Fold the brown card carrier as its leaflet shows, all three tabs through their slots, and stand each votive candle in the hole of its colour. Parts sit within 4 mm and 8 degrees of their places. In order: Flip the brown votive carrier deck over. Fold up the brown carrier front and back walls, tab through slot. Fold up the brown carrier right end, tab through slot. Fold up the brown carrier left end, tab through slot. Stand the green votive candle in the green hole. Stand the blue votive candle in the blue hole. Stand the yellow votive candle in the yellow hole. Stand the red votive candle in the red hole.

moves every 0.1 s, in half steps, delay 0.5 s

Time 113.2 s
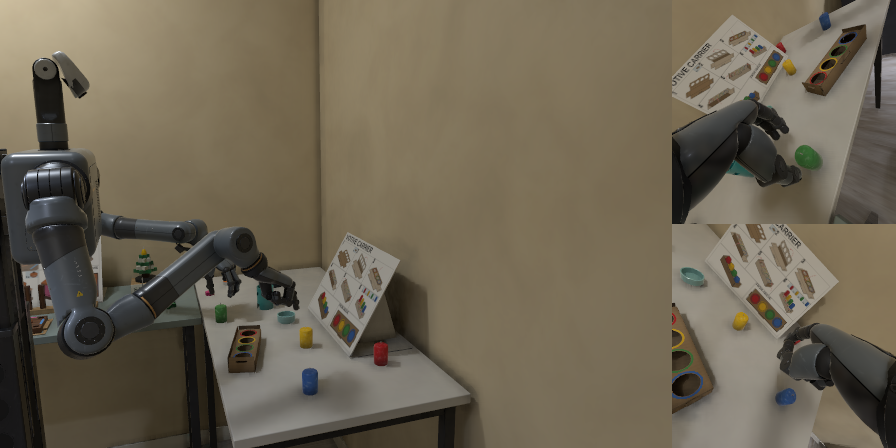C510 R464609550500600500583500556000t535578595i530610620m506540565r487538559e380594484 L405628653499600500405499532056t517489624i527417625m506417625r487460567e294571665

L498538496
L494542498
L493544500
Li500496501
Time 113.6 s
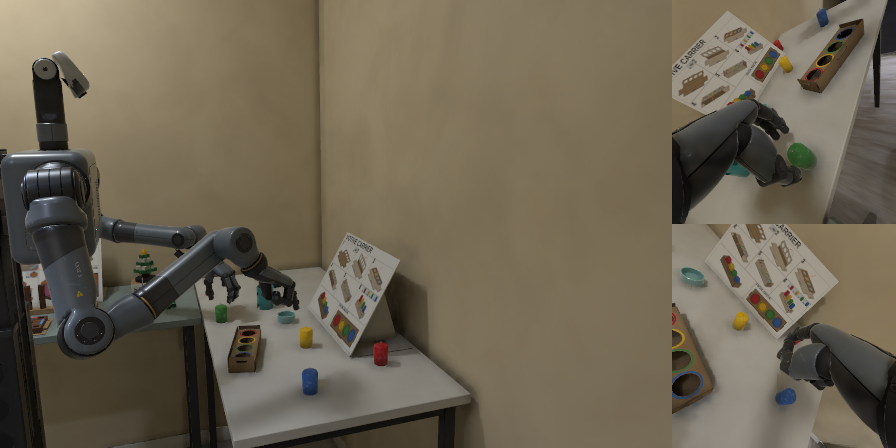C510 R464609550500600500583500556000t535578595i530610620m506540565r487538559e380594484 L404635651499600500405499532056t517489624i527417625m506417625r487460567e294574663

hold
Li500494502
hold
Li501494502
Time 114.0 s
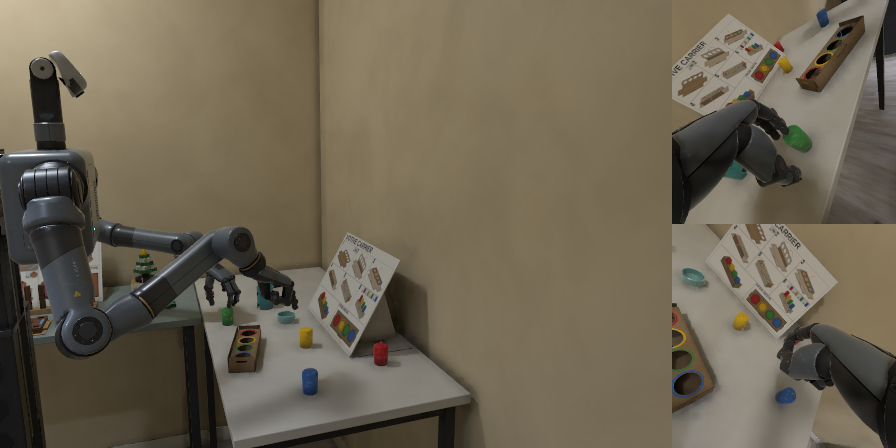C510 R463609550500600500583500556000t535578595i530610620m506540565r487538559e380594484 L405637650504600499405504532054t517489624i527420624m506417625r487460567e294575661

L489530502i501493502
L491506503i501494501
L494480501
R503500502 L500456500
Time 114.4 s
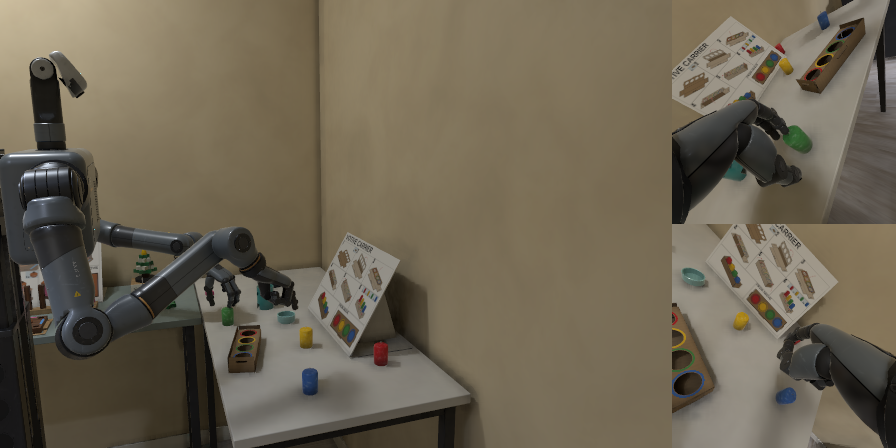C510 R463609550500600500583500556000t535578595i530610620m506540565r487538559e380594484 L405637650505600498405505532054t517489624i527420624m506417625r487460567e294575661

L501444498i500502500
L497466498i500504500
L498490499
Li500502499
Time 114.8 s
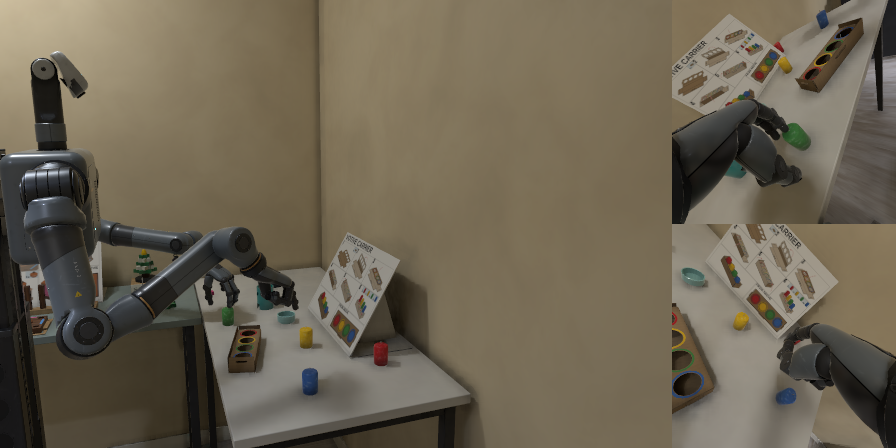C510 R464609551500600500583500556000t535578595i530610620m506540565r487538559e380595484 L404636650501600498405501532058t517489624i527413625m506417625r487460567e293574662

hold
hold
hold
hold
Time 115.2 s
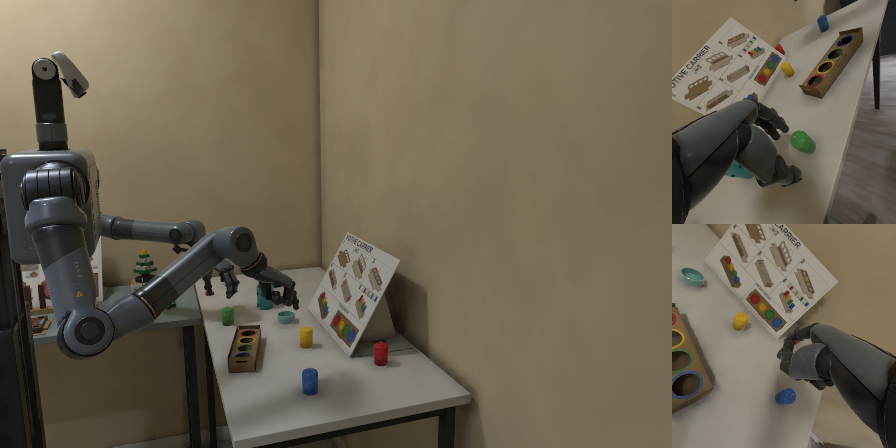C510 R464609550500600500583500556000t535578595i530610620m506540565r487538559e380594484 L404628650500600500405500532056t517489624i527416625m506417625r487460567e293571664

L516518486
L532536473
L534544469
L525544476
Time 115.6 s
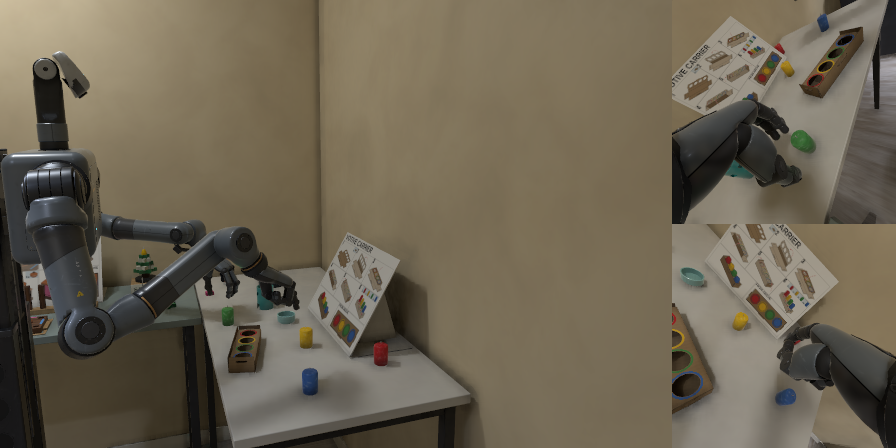C510 R464609550500600500583500556000t535578595i530610620m506540565r487538559e380594484 L404628650499600500405499532056t517489624i527417624m506417625r487460567e293571664

L513542487
L505536496
L498524499
hold
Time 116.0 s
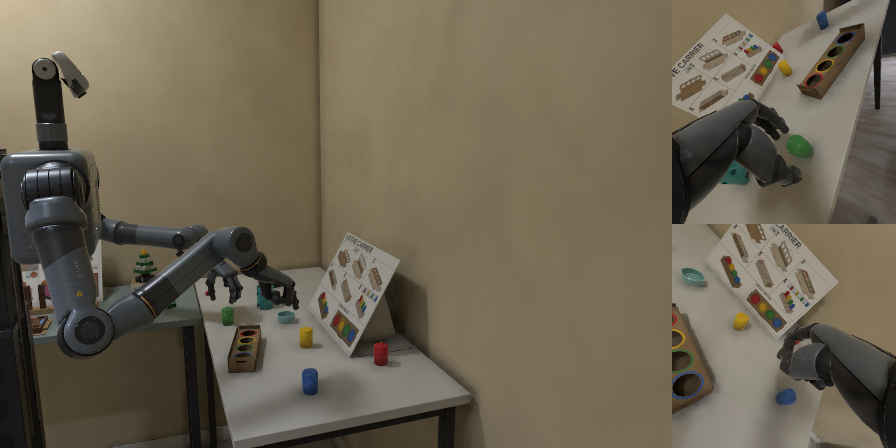C510 R464609551500600500583500556000t535578595i530610620m506540565r487538559e380594484 L409635646499600500405499532056t517489624i527417624m506417625r487460567e299576662

hold
L500500500
Lt500498500i500503500m500503500
Lt500496500i499505500m500505500
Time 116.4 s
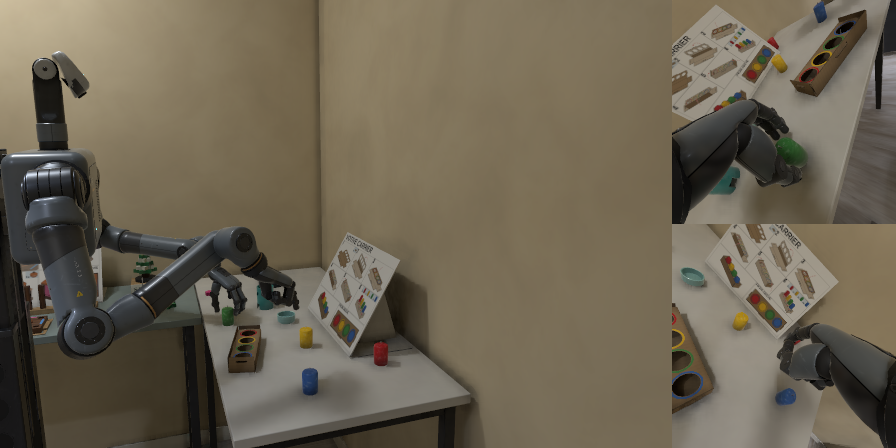C510 R464609551500600500583500556000t535578595i530610620m506540565r487538559e380594484 L410642644499600500405499532056t517489624i527417624m506417625r487460567e301580660

Lm500505500
Lt500496500i500505500m500505500
Lt500496500i500505500m500505500
Lt500496500m500505500
Lt500496500i500504500m500505500
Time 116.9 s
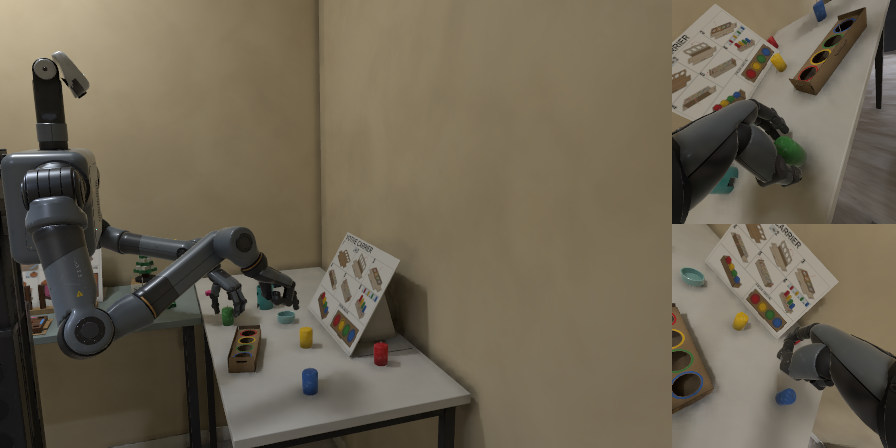C510 R464609550500600500583500556000t535578595i530610620m506540565r487538559e380594484 L410642644499600500405499532052t517488624i527419624m506420625r487460567e301580659

Lt500496500i500504500m500505500
Lt500495500i500504500m500505500
Lt500495500i500504500m500506500
Lt500500499i500504500m500500499
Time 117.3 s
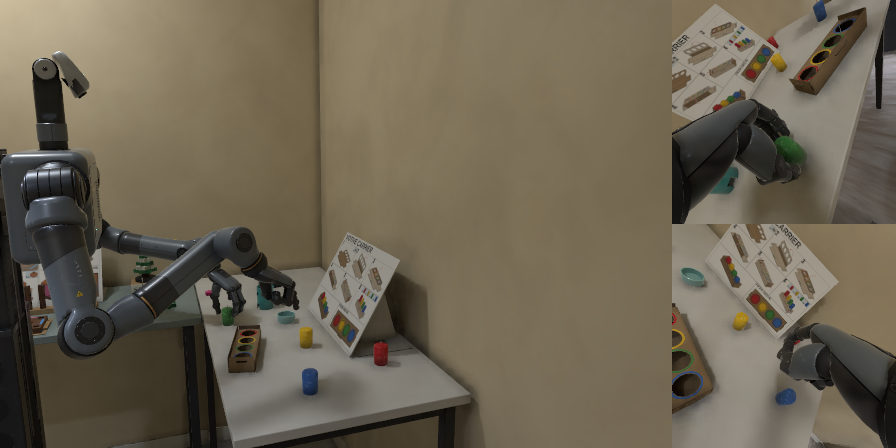C510 R464609550500600500583500556000t535578595i530610620m506540565r487538559e380594484 L410642644499600500405499532041t517483624i526425624m506426625r487460567e301580659

Li500504500m500500499
Lt500492499i500501500m500504499r500500499
Lt501485498i500503499m500507498r500500497
hold
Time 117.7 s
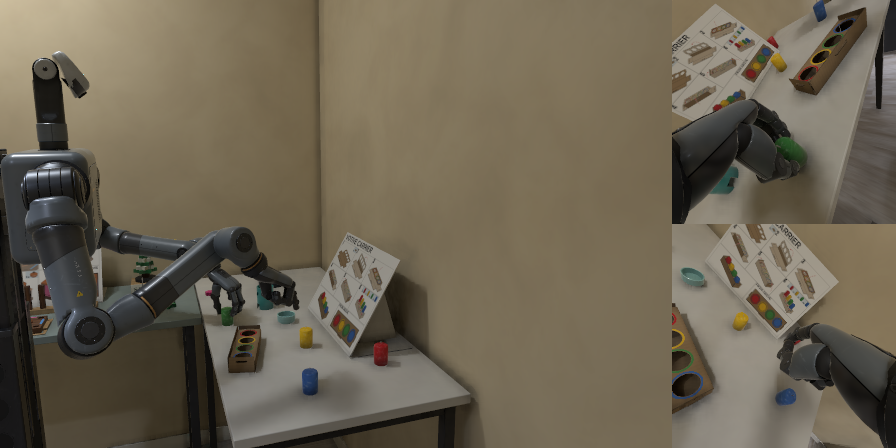C510 R464609550500600500583500556000t535578595i530610620m506540565r487538559e380594484 L410642644499600500405499532033t517480624i526430624m506430625r487460567e301580659

Li500504499m500507498r500500497
Li500505499r500500497
Lr500500497
Lr500500497
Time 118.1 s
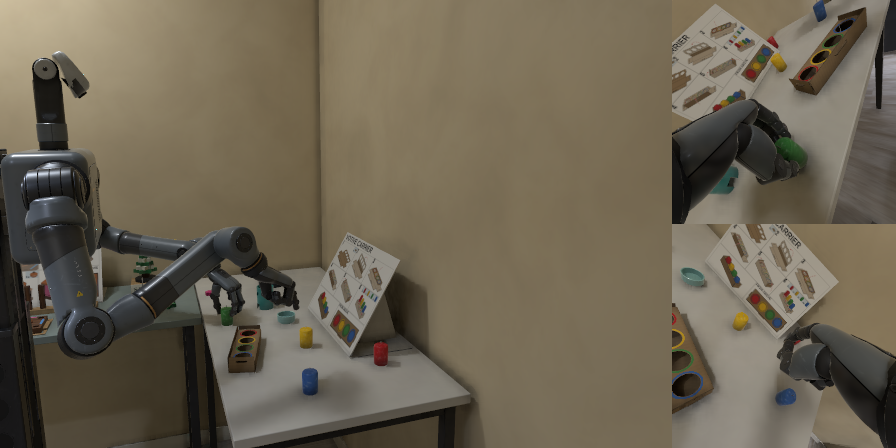C510 R464609550500600500583500556000t535578595i530610620m506540565r487538559e380594484 L410642644499600500405499532032t517479624i526431625m506431625r487460566e301580659

L500494500
L501468498r500500497
L503440495
L510424478500502500500
L517424454500506500500r500499498
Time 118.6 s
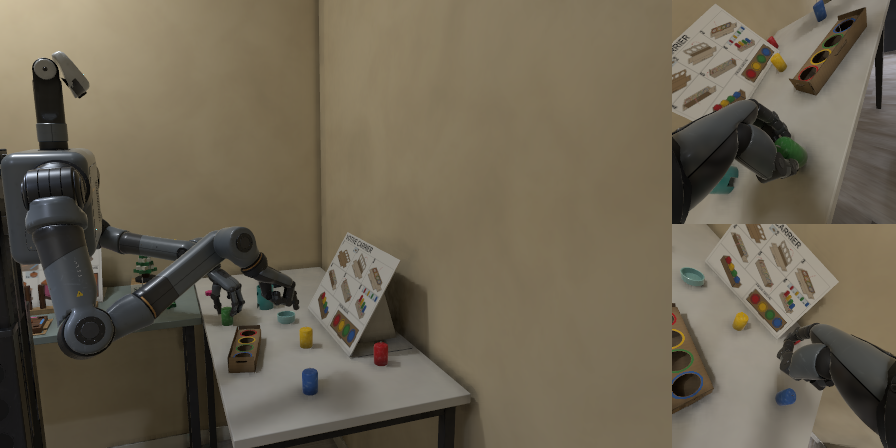C510 R464609550500600500583500556000t535578595i530610620m506540565r487538559e380594484 L410642644499600500405499532031t517478624i526431624m506431625r487460561e301580659

L527432432500508500500
L534442417500508500500
L538456408499510502500r500498499
L538470403499510502500t501487497m500508497
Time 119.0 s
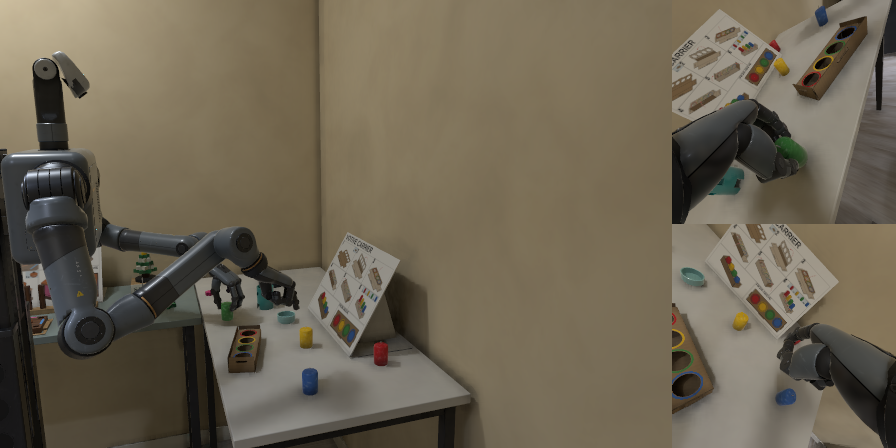C510 R464609551500600500583500556000t535578595i530610620m506540565r487538559e380594484 L411634643499600500405499532031t517478624i526431624m506431625r487460558e301578662

L539486402500510500500
L539496402498510499500
L539504402498510499500
L537510405500510500500t501485497i500506498m500509497
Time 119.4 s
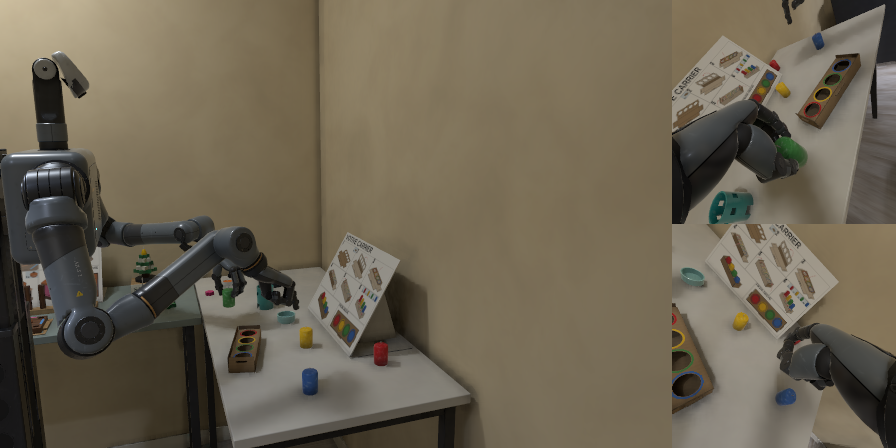C510 R464609551500600500583500556000t535578595i530610620m506540565r487538559e380594484 L417620628499600500407499537031t517478624i526431624m506431625r487459557e312581661

L536520411500510500500t501484497i499507499m500510497
L534528417498510499500
L531534422498508499500
L525536431499506497500
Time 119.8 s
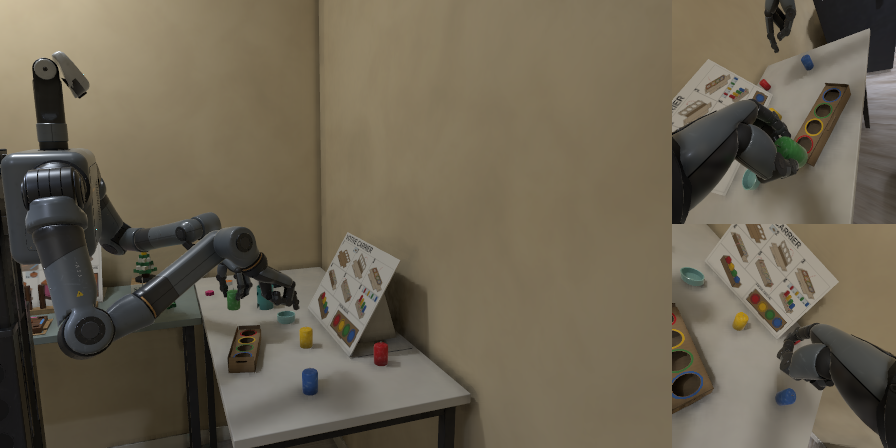C510 R464609550500600500583500556000t535578595i530610620m506540565r487538559e380594484 L426618607499600500410499544031t517478623i526430624m506431625r486457556e327586655

L515524458499504497500
L504510486
hold
hold
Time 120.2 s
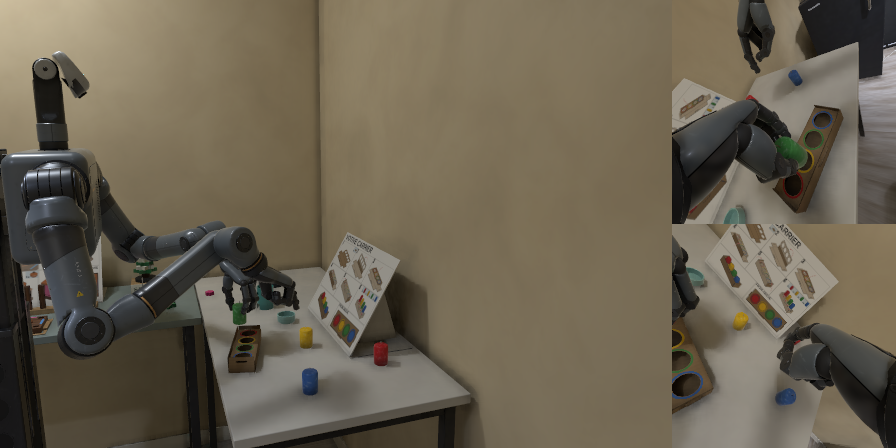C510 R464609550500600500583500556000t535578595i530610620m506540565r487538559e380594484 L433623588498600500414499551030t517478624i526431625m506431625r486457556e339589646

hold
hold
L506510499500500512500
L510520499499500523500
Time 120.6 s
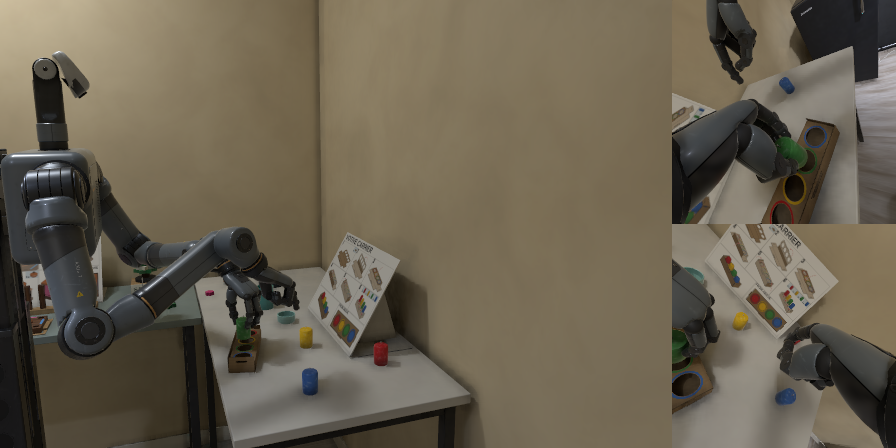C510 R464609550500600500583500556000t535578595i530610620m506540565r487538559e380594484 L436627581499600500415499553030t517478624i526431625m506431625r486457556e342590642

L513524499499500528500
L510526499497500527500
L506522499496500517500
L503518499
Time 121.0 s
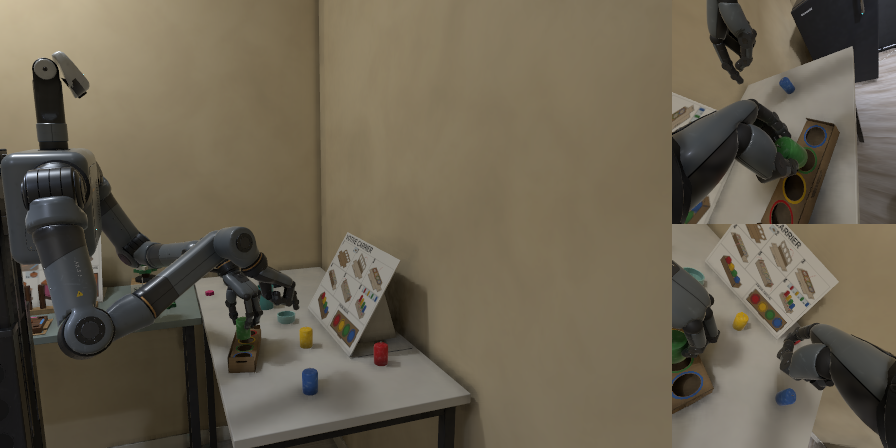C510 R464609550500600500583500556000t535578595i530610620m506540565r487538559e380594484 L436627581499600500415499553030t517478624i526431625m506431625r486457556e343590642

L506512502
L509506501502500497500
L502506501503500488500
L490512501502500478500
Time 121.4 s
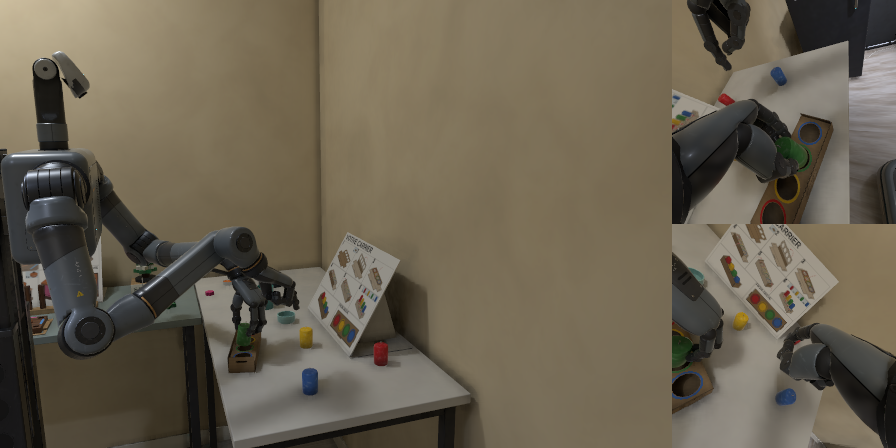C510 R464609550500600500583500556000t535578595i530610620m506540565r487538559e380594484 L438633581479598498417483553030t517478624i526431625m506431625r486457556e351588639

L482518498501500472500
L482520498500500474500
L488524500501500484500
L496524500
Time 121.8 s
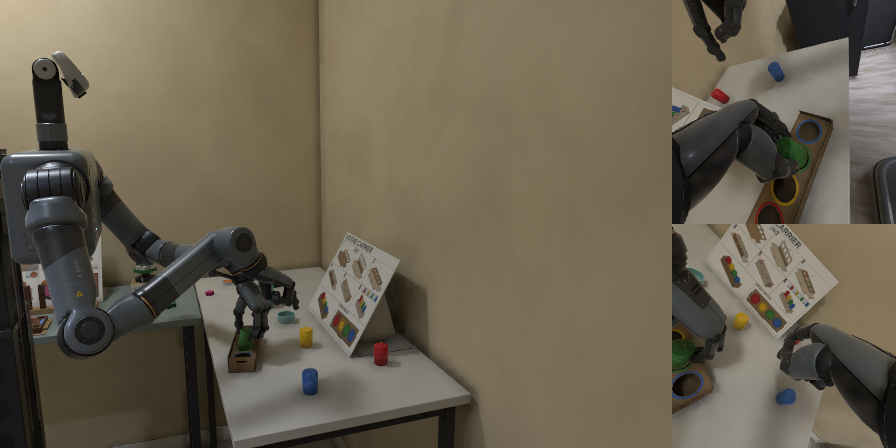C510 R464609551500600500583500556000t535578595i530610620m506540565r487538559e380594484 L439635581480598498417484553030t517478624i526431625m506431625r486457556e350588639

L498518499
hold
hold
hold
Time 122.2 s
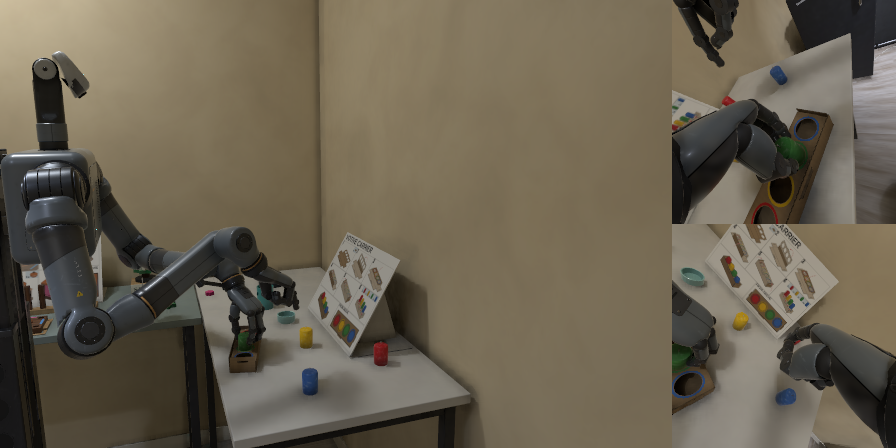C510 R464609551500600500583500556000t535578595i530610620m506540565r487538559e380594484 L437639581498600499415499553030t517478624i526431625m506431625r486457556e340592640

Rt500493508i500499501m500499504
Rt497473523i500498502m500499522r500500501
Rt490438531i500497503m500527552r500501504
Rt487428521i500497502m500560554
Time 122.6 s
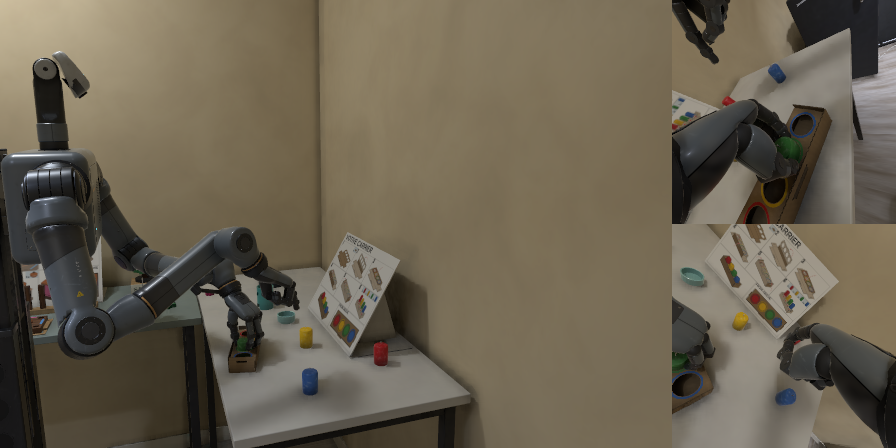C510 R464609550500600500583500556000t535578595i530610620m506540565r487538559e380594484 L436642580499600500415499553030t517478624i526431625m506431625r486457556e340592639

Rt485439506i500497501m500559535r500501504
Rt490462496m500539509r500502504
Rm500519499
hold
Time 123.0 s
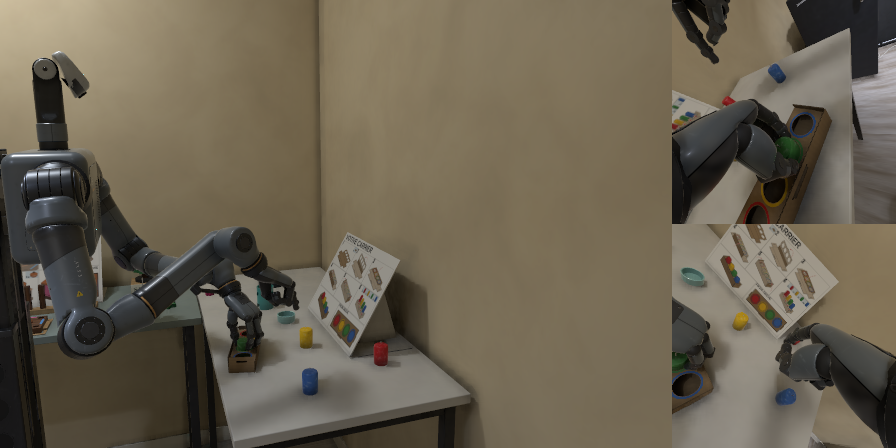C510 R464609550500600500583500556000t534563610i529609622m506537579r487538560e380594484 L436642580499600500415499553030t517478624i526431625m506431625r486457556e340592639

hold
R524520485500512500500t499509502i499492502m500496500 Lt501489498i500505499m500507498
R549538468500524500500t499515502i499486502m500489500 Lt500497500i500501500m500502500
R562538459500530500500t500517501i498484501m500488500 Lt500501500i500499500m500499500
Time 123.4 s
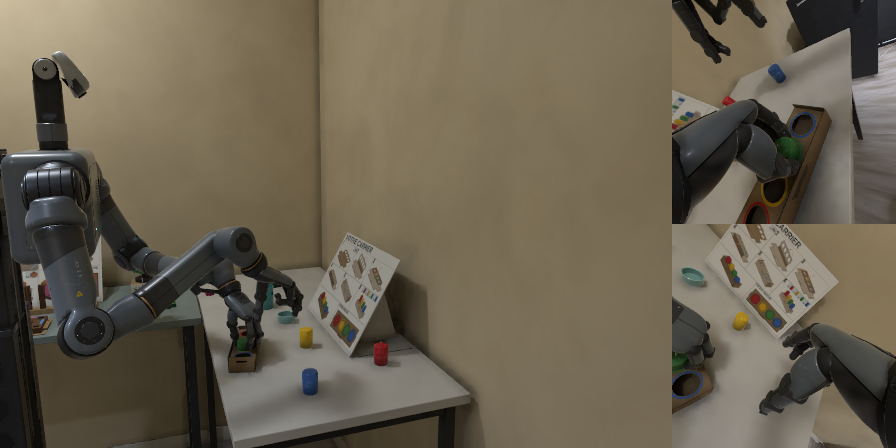C510 R464609550500600500583500556094t518492623i529606623m506599625r487539565e380594484 L436642581499600500415499553030t517478624i526431625m506431625r486457556e340592639

R564530460500530500500t500512500i499489500m500488500 L500496500t500501500i500498500m500499500
R557536463500528500500t500509500i499490500m500488500 L500472500t500501500i500498500m500498500
R549546468498524499500t500506500i500495500m500490500 L500446504500498500500t500502500i500497500m500498500
R539554473498520499500i500496500m500495500 L497430519500494500500t500504500i500496500m500496500
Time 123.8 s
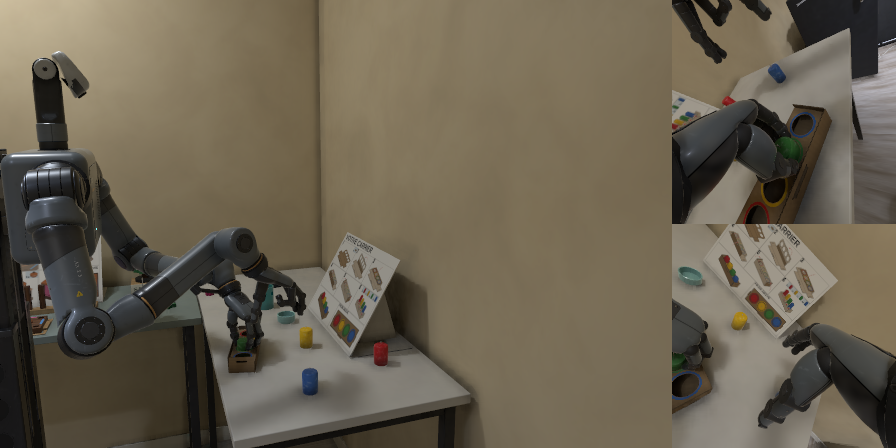C510 R467612548500600500586500551094t517492623i529602624m506603625r487540566e381595485 L436642581499600500415499553031t517478624i526431625m506431625r486457556e340592639

R533554478499518497500t500503500i500501500m500501500 L494428539500490500500t500502500m500496500r500501503
R519534489t500508500i500497500m500498500r500500499 L490434560500484500500r500501505
R505512496t500501500i500499500m500498500r500500501 L486444577500478500500t500499500r500501505
R500502500500500500500t500506499i500495499m500494499r500500498 L483456586502474501500r500501505
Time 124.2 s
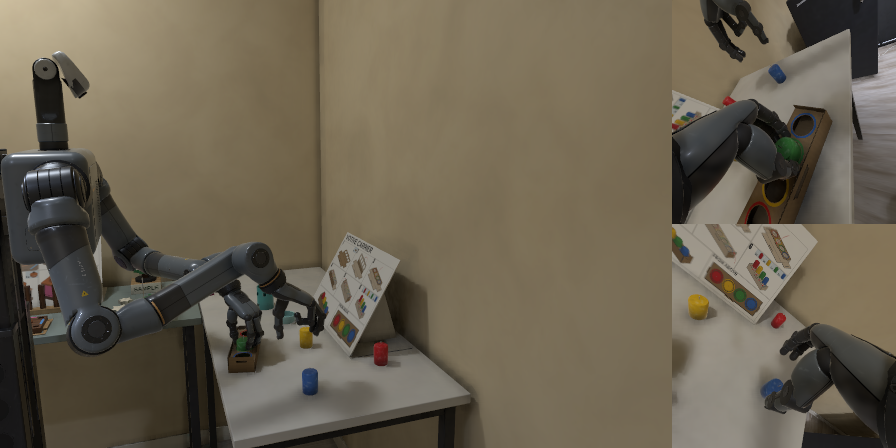C510 R480620540499600500595501532062t517508624i527585625m506587625r487540566e383595488 L436638581499600500415500553035t517481624i526429625m506429625r486457556e340592640

Rt500496500i500501500m500499500r500500501 L481466592502474501500r500501505
Ri500501500m500501500 L482478595500472500500r500501504
Rr500500501 L483484596500472500500r500501503
L483488596502472501500
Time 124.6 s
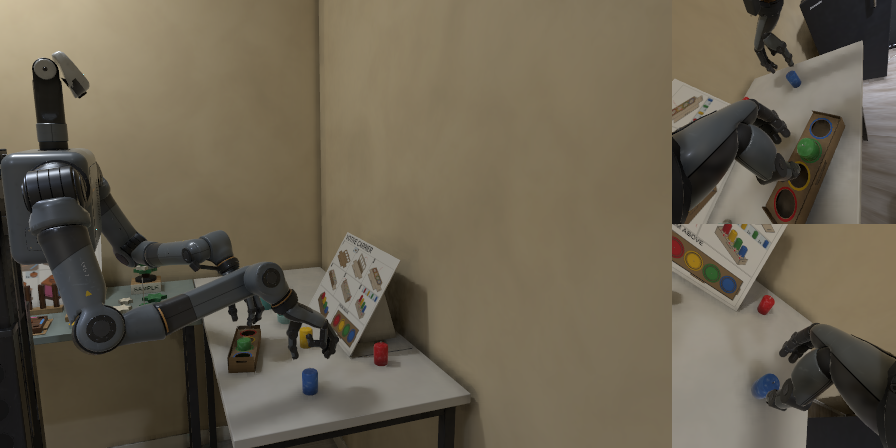C510 R486629536500600500598500522053t517514624i527583625m506584625r487540566e384595489 L435623590500600499410500544041t517483624i526425625m506425625r487458560e336590646

L482490595502472501500
L481492592500474500500
L483490589500474500500
L484488587502474501500
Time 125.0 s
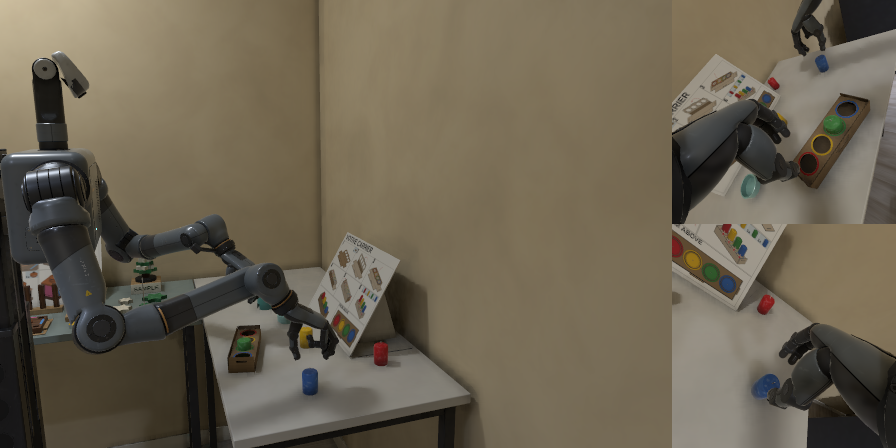C510 R486629536499600500598501522054t517512624i527583625m506582624r487540567e384595489 L431617611500600499403500525041t517482624i526425625m506425625r487459565e326588652

L484484585502476501500
L484480580502476501500
L486480574502478501500
L491488547500486500500
